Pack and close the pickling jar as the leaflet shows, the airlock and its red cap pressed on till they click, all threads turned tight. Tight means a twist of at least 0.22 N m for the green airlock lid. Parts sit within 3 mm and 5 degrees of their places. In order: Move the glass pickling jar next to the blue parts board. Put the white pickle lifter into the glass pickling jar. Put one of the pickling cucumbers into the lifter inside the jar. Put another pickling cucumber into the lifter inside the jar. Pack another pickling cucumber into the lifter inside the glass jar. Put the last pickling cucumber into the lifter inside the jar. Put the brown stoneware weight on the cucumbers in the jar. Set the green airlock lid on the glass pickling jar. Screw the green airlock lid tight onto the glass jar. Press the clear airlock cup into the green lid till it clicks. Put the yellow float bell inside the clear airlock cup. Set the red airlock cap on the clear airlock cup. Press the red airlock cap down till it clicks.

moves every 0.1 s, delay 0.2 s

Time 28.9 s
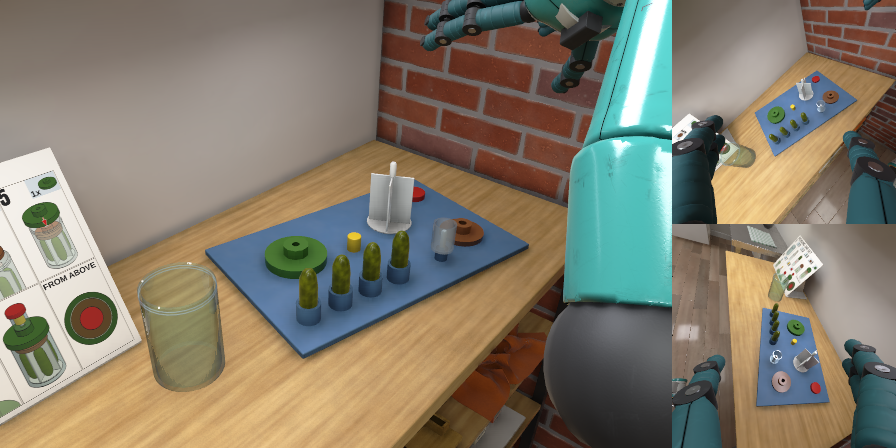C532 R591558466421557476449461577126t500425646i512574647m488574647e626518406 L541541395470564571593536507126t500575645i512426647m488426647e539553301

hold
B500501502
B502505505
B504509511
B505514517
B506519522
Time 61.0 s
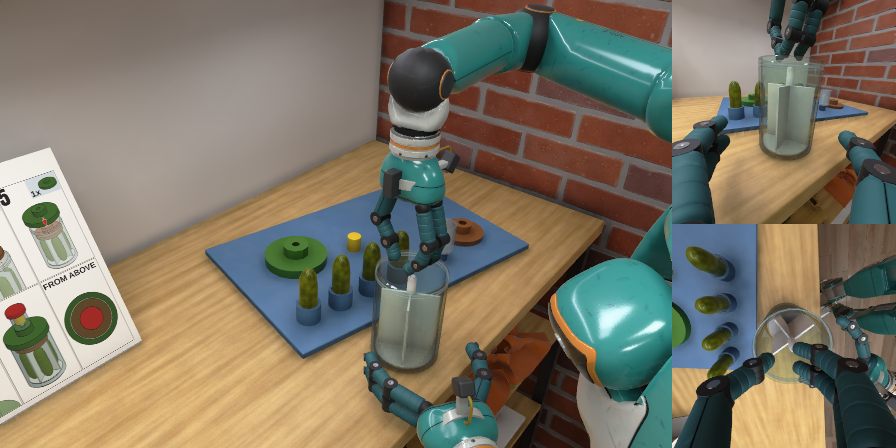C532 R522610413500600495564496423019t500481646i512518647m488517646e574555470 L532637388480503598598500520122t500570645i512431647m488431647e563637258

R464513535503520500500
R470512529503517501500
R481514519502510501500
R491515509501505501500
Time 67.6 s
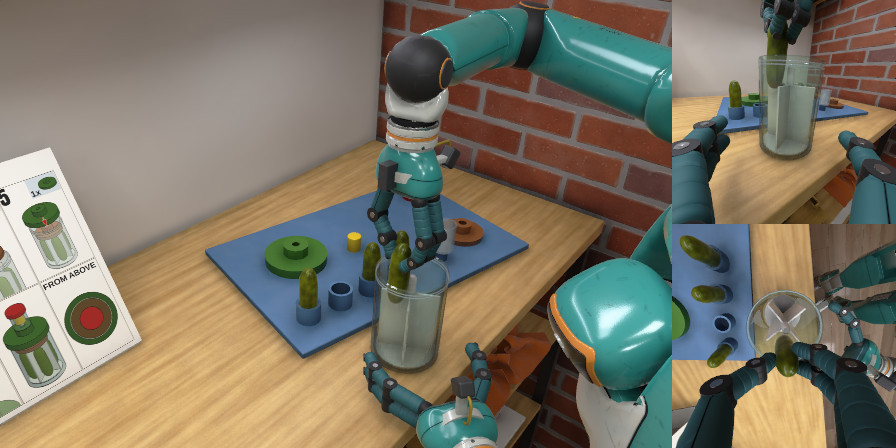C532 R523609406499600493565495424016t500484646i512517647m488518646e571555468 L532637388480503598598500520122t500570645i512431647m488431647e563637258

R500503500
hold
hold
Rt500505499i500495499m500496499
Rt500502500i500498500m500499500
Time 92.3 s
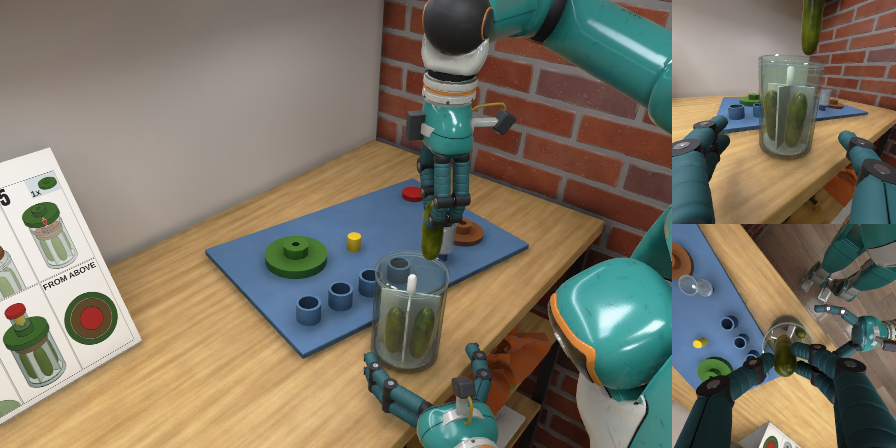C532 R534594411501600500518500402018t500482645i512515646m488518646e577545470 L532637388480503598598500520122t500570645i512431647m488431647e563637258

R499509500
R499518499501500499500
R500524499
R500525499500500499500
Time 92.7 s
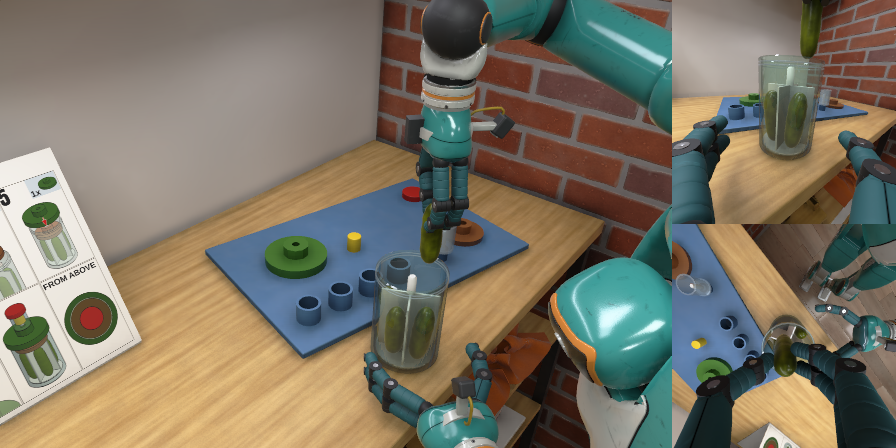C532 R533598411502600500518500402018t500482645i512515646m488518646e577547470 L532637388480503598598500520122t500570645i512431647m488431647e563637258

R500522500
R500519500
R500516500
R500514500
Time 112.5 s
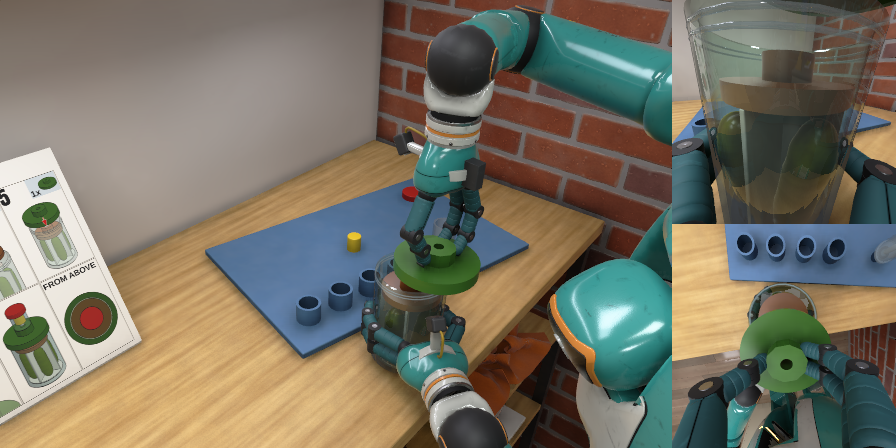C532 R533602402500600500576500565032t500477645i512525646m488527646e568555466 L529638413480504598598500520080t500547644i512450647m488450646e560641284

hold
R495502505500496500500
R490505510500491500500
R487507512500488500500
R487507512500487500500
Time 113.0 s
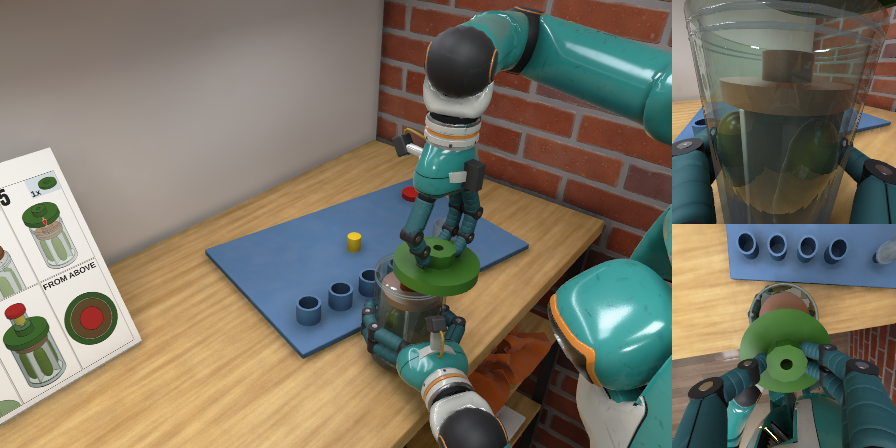C532 R532603403500600500573500568032t500477645i512525646m488527646e569556467 L529638413480504598598500520080t500547644i512450647m488450646e560641284

R490507508501489501500e497533497
R495507505t500536481e495559491
R499507503499499500500e498548492
R500503503e501519497
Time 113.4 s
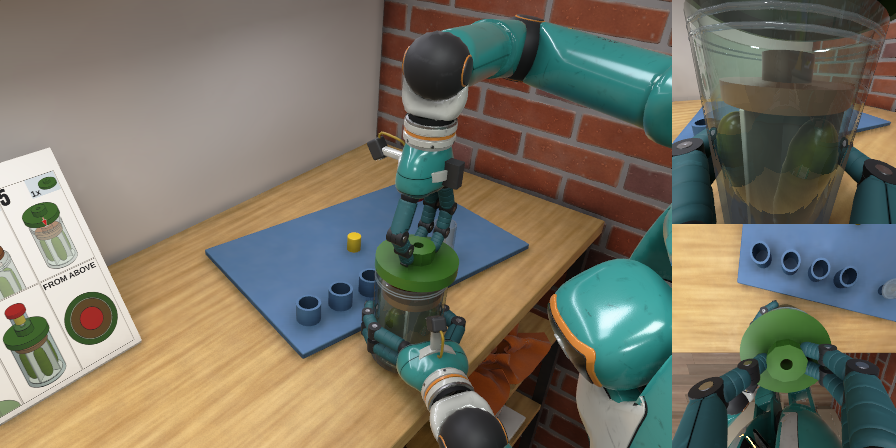C532 R527606407500600500560500580032t500477645i512525646m488527646e568569466 L529638413480504598598500520080t500547644i512450647m488450646e560641284

R500501501500501500500
hold
hold
hold
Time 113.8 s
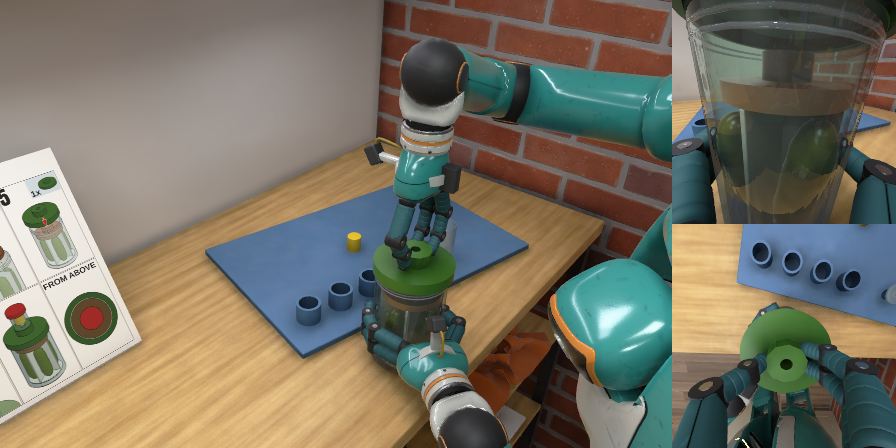C532 R527607408500600499561501579032t500477645i512525646m488527646e569574465 L529638413480504598598500520080t500547644i512450647m488450646e560641284

R500501499501503500500e500496500
R500501499501507500500e500493501
R499500499500509500500e500491502
R499501499500508500500
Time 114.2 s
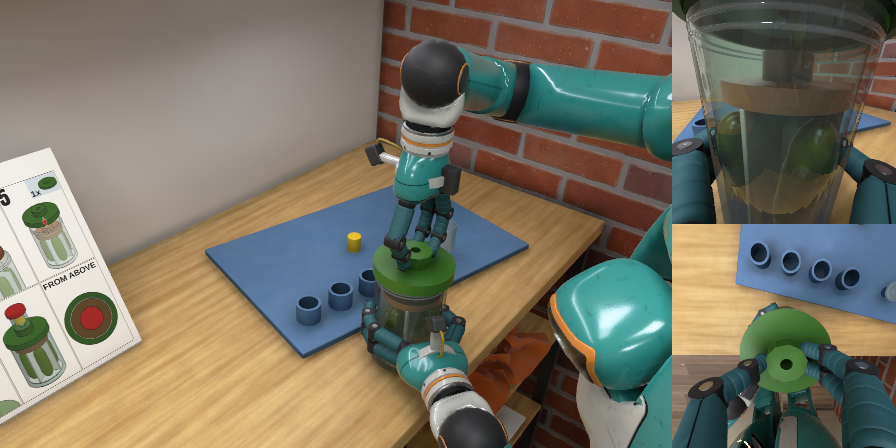C532 R527608408500600500565500576032t500477645i512525646m488527646e568572465 L529638413480504598598500520080t500547644i512450647m488450646e560641284

R500503500500506500500e500493502
R500505500
Re501495501
hold
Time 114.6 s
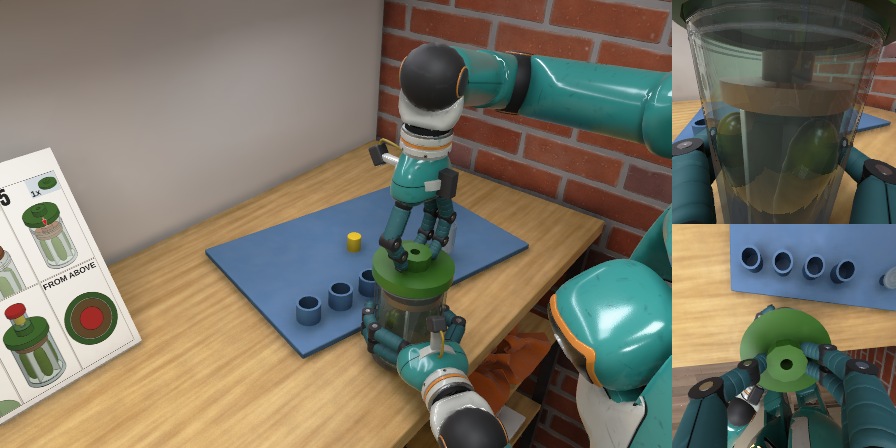C532 R527609408500600500571500570032t500476645i512525646m488526646e569570466 L529638413480504598598500520080t500547644i512450647m488450646e560641284

hold
hold
R501501499500512500500e502487502
R501501499500526500500e503475504
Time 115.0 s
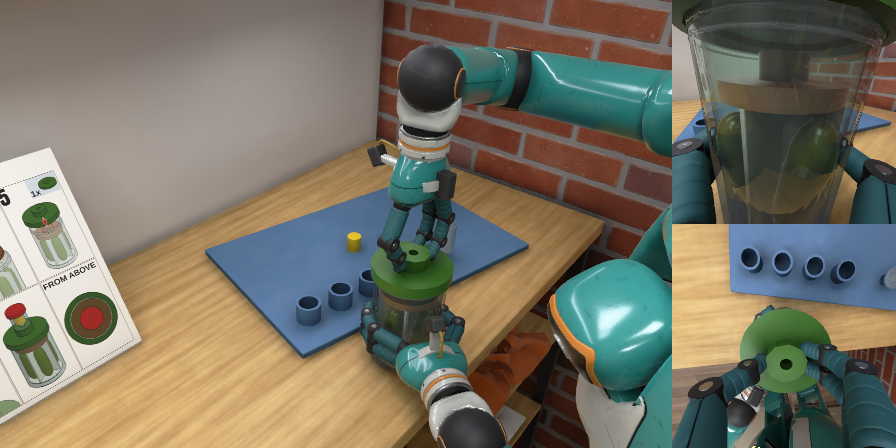C532 R527609408500600501571500570032t500476645i512525646m488526646e569569466 L529638413480504598598500520080t500547644i512450647m488450646e560641284

R501500500499540500500 L500499500
R501499500499550500500e502492502 L500498500
R500499500500555500500 L500497500
R500498500500556500500 L500496500
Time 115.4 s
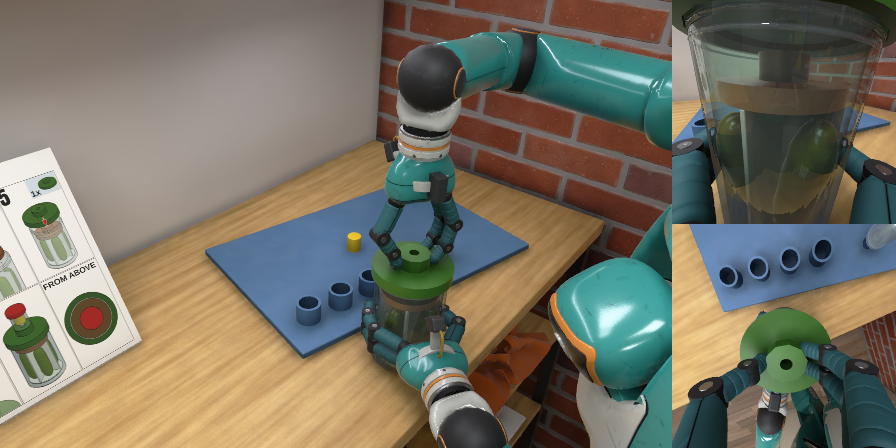C532 R527609408501600500597499523032t500476645i512525646m488526646e570562467 L529637413480504598598500520080t500547644i512450647m488450646e560641284

R501497501500555501500 L500495500
R501497501500555501500 L500495500
R501498501500555500500 L500495500
R501499501500555500500e502495501
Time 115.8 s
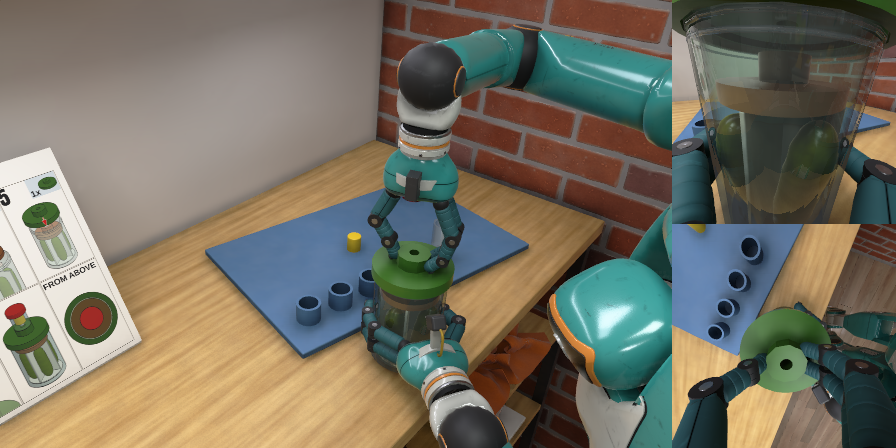C532 R527608409500600500583500445032t500477645i512525646m488527646e570561468 L529637413480504598598500520080t500547644i512450647m488450646e560641284

R502500501500556500500
R502500501500556500500
R502501500499555500500
R502501500500555500500
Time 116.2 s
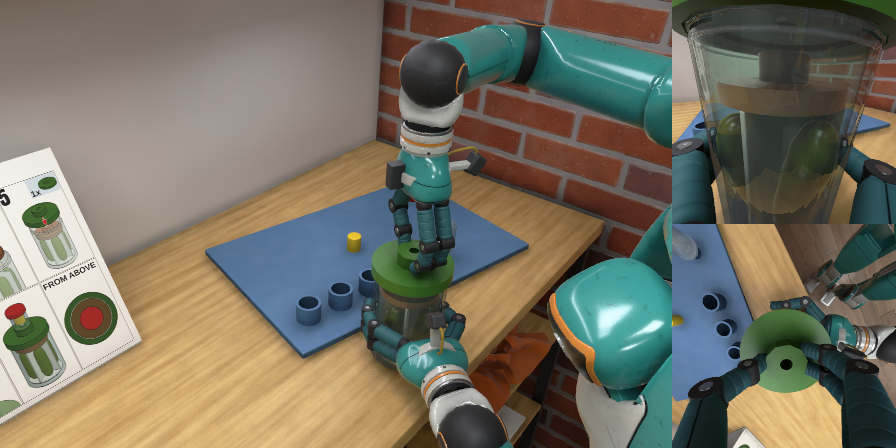C532 R528608409500600500516500401032t500477645i512525646m488527646e571560468 L529636413480504598598500520080t500547644i512450647m488450646e560641284

R502501499500555500500 L500498499
R502500499500556500500
R501500499500556500500e501496501
R501501499499556500500
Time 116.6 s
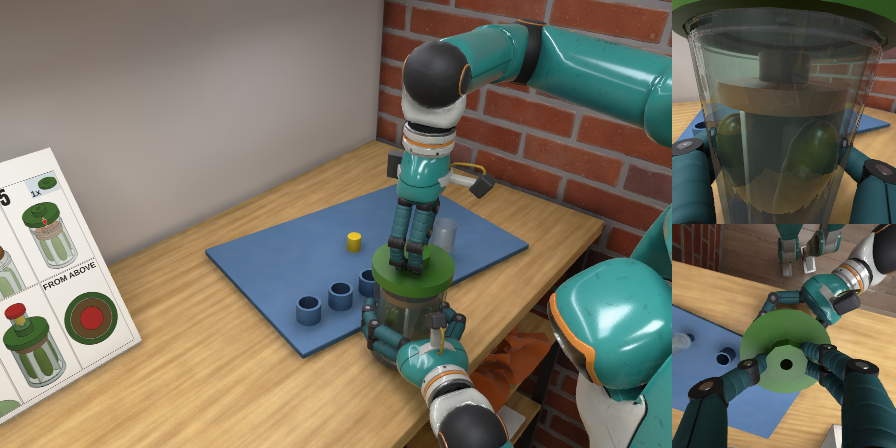C532 R528608409500600500440500420032t500477645i512525646m488527646e572559468 L529636413480504598598501520080t500547644i512450647m488450646e560641284

R501501499499555499500
R501501499500555499500
R501501498500555500500
R501501498500555500500
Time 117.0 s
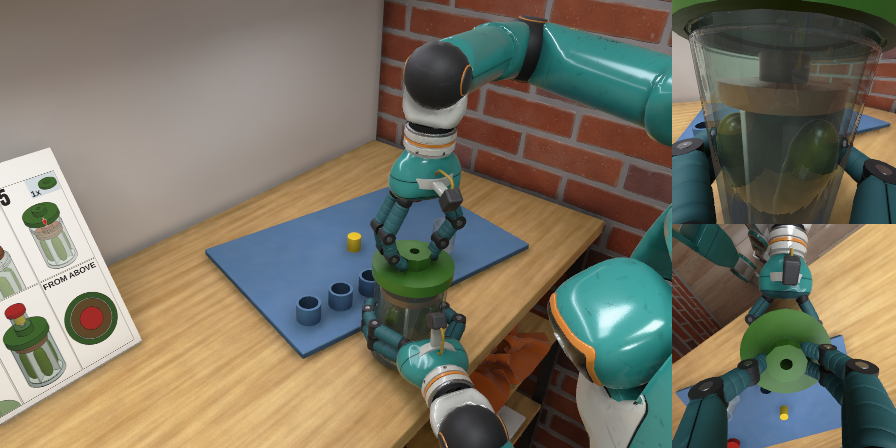C532 R528608408500600500400500490032t500477645i512525646m488527646e571558468 L529636413480504598598501520080t500547644i512450647m488450646e560641284

R500501499500555499500e499496500
R500501499500556499500
R500500499500555500500
R500500499499556500500
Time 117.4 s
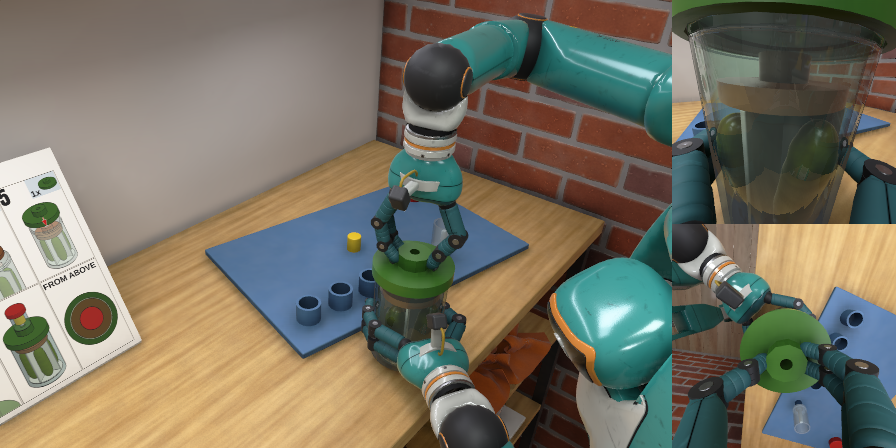C532 R528608408499600500424499565032t500477645i512525646m488527646e571557468 L529637413480504598598501520080t500547644i512450647m488450646e561641284

R500501499499556500500
R500501499500554500500t500535482i500470487
R499501499500544500500
R499500500499533500500
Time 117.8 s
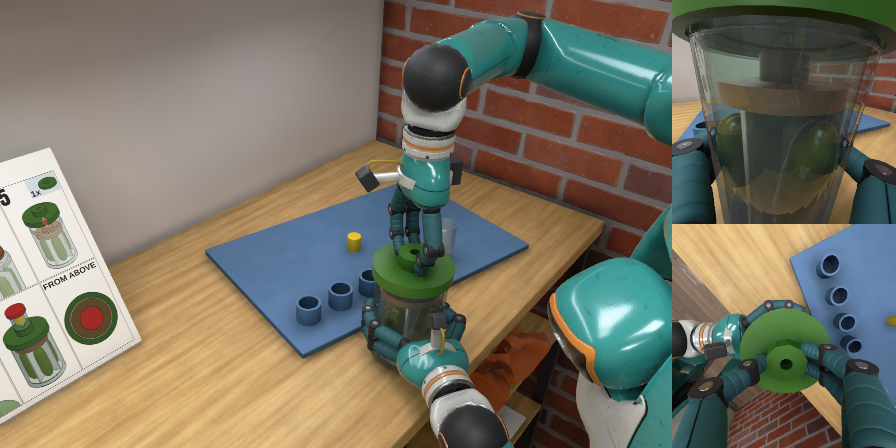C532 R528608408499600501496499600032t500476645i512525646m488526646e570557468 L529636413480504598598501520080t500547644i512450647m488450646e561641284

R500500500499519500500
hold
hold
hold
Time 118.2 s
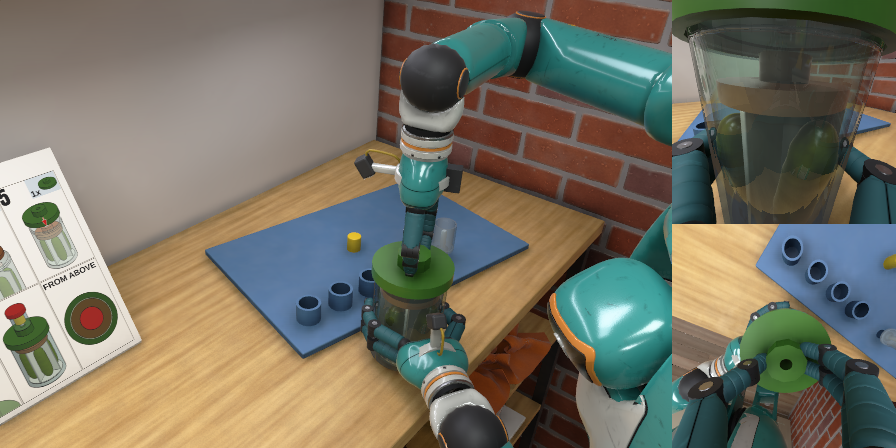C532 R527609408500600501527499596032t500476645i512525646m488526646e570557468 L529636413480503598598501520080t500547644i512450647m488450646e560641284

Rt500519493i500484495m500483495
R501499500t500500501i500499500m500499500
Rt500499500i500501500m500501500
R500499501500498500500t500498499i500503500m500503500
R500499502500488500500t500498499i500504500m500504500
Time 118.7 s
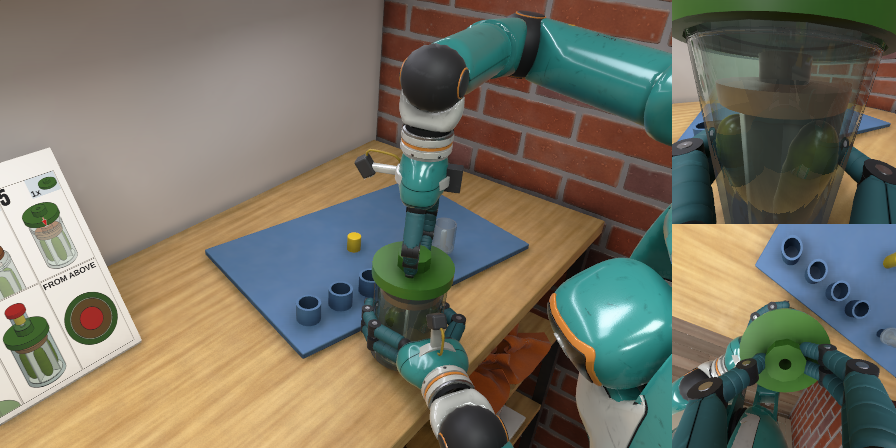C532 R527608408500600501527500596036t500473646i512525646m488527646e570557468 L529636413480503598598501520080t500547644i512450647m488450646e560641284

R501498501500475500500t500492499i500509500m500508500
R501499500500461500500t500491500i500507500m500506500e501498501
R501500500500450500500t500492500
R501500500500446500500t500496500
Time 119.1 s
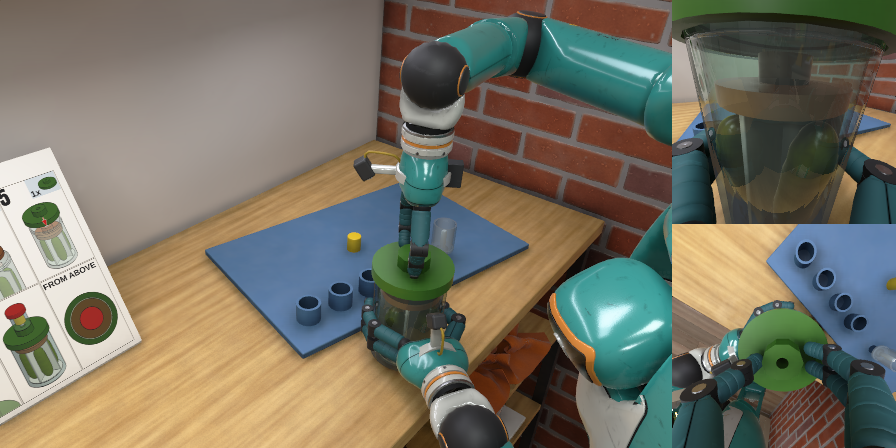C532 R528608408500600500492499600050t500466645i512532646m488533646e571556468 L529636413480503598598500520080t500547644i512450647m488450646e561641284

R501499500500445500500t500500501i500501501
R500499500500445500500
R500500500500445500500t500502500
R500500500500445500500t500501500
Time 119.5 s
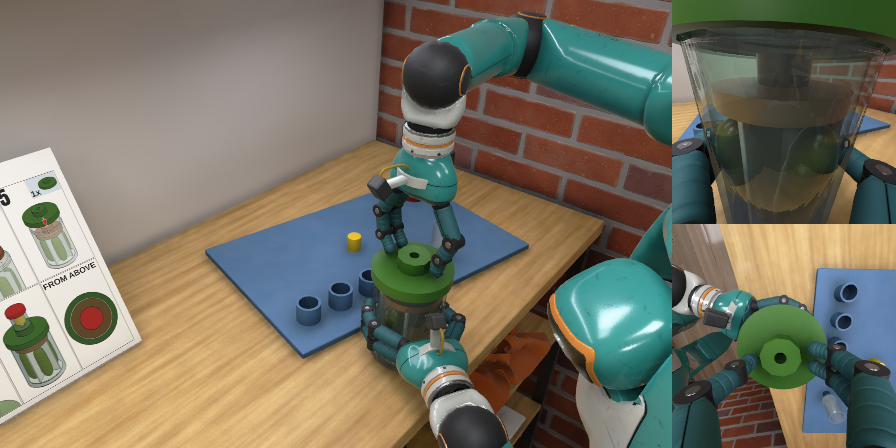C532 R528608408499600500422500563055t500463646i512535647m488535646e571557468 L529636413480503598598500520080t500547644i512450646m488450646e560641284

R500500500500444500500
R500500500500445500500
R500500500500445500500
R500500500500445500500
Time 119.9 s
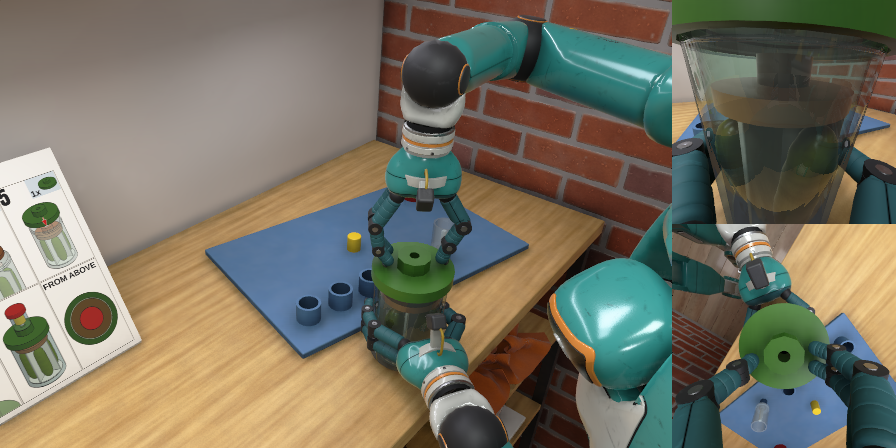C532 R528608408500600499401500487054t500464646i512535647m488535646e571559468 L529636413480503598598500520080t500547644i512450646m488450646e560641284

R500500501500444500500e500499500
R500500501501445500500
R500499500501444500500
R500500499500444500500
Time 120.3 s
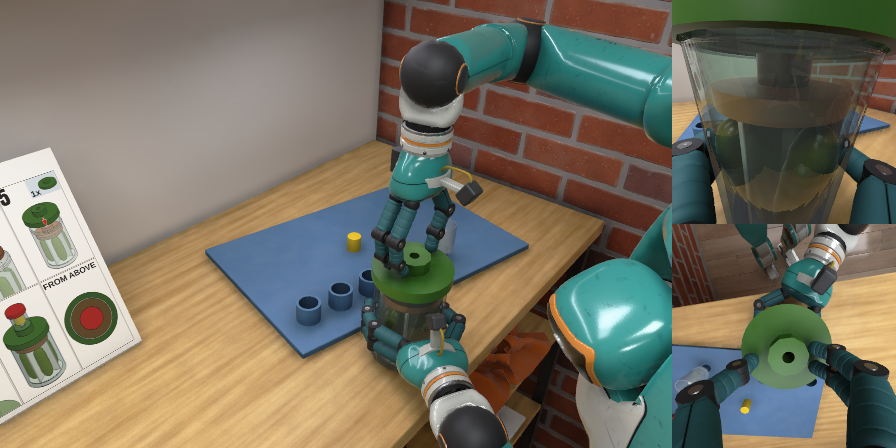C532 R528608409500600500442500419054t500464646i512535647m488535646e571559468 L529636413480503598598500520080t500547644i512450646m488450646e560641284

R500500500500446500500
R500501500500455500500
R500502499500466500500
R500502499500481500500
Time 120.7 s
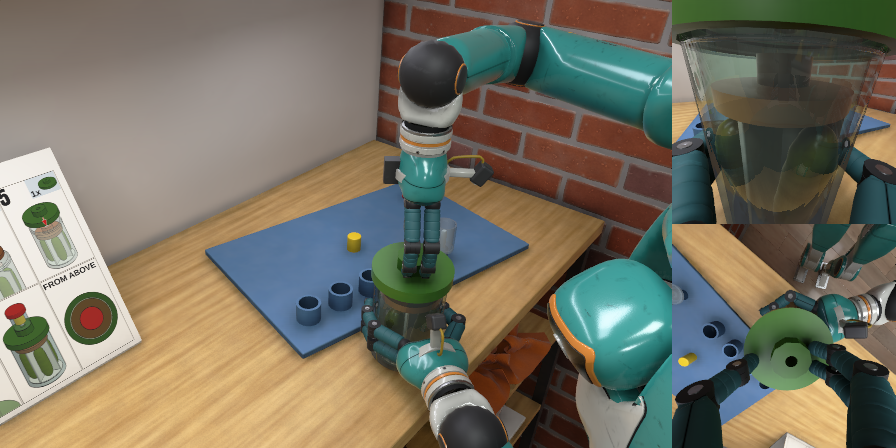C532 R527608409500600500514500401054t500464646i512535647m488535646e571560468 L529636413480503598598500520080t500547644i512450646m488450646e560641284

hold
hold
hold
R501501498t500505500i500495500m500496501
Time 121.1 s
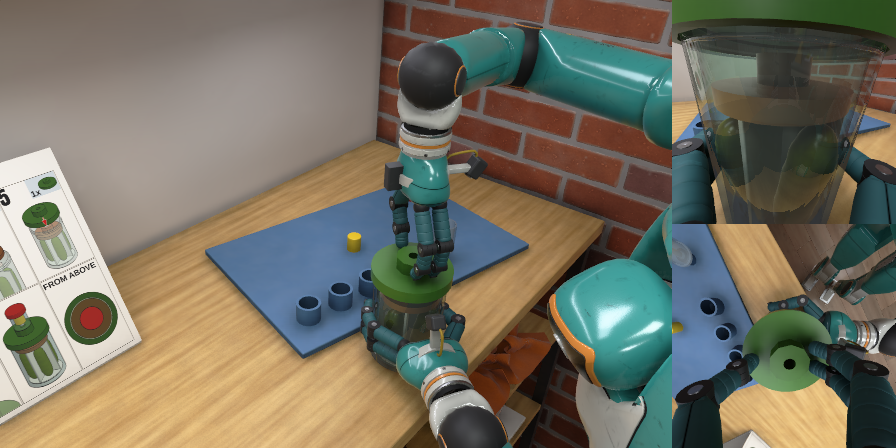C532 R527608409500600500530500405054t500464646i512535647m488535646e570561468 L529637413480503598598500520080t500547644i512450646m488450646e560641284

R501502496
Rt500505500i500494500m500495501
Rt500505500i500494500m500495500
Rt500505500i500494500m500494500
Rt500505500i500500499m500494500
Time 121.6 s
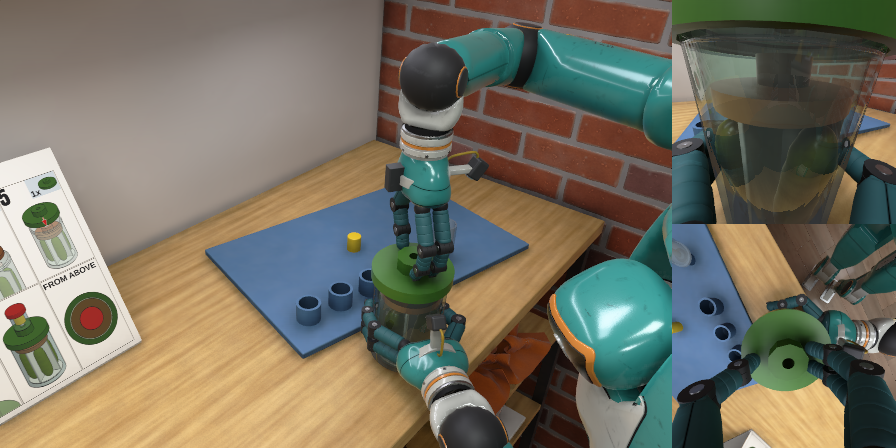C532 R527608408500600500530500405048t500466646i512530647m488531647e570561468 L529637413480503598598500520080t500547644i512450646m488450646e560641284

R501501499t500506500m500500499
R501501499499502500500
R501501500499513500500t500506499
R501502501500526500500t500506500
